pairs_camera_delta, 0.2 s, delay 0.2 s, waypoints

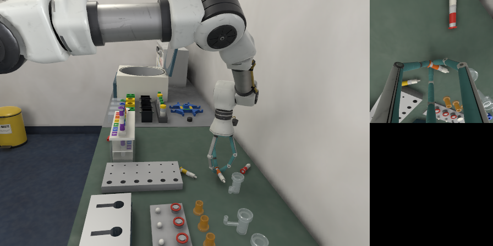R 121 173 894, -6 95 32, 29 32 -90, 11, tips 0 -10 198, 12 6 199, -11 5 199. Base. Camera 541, 8 -91 -40

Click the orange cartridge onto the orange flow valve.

position x=-74 y=-78 z=+14 rotation rx=+5.7 ry=-17.4 rz=+11.0 grip=-11 thumb thumb_x=+0 thumb_y=+4 thumb_z=-1 index index_x=-11 index_y=-4 index_z=-4 middle middle_x=+12 middle_y=-5 middle_z=-4 | base forward=+0 left=+1 turn_left=+0.0
